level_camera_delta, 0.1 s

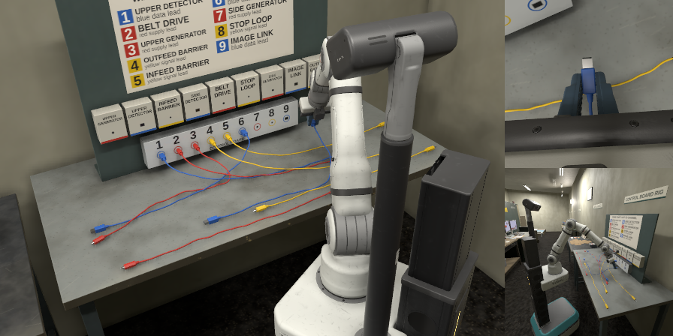R 162 831 1566, -8 87 49, 99 0 16, 15. Base. Camera 936, -3 54 84, 100 6 0

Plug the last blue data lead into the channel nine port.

R470508521500481500485 B500500500
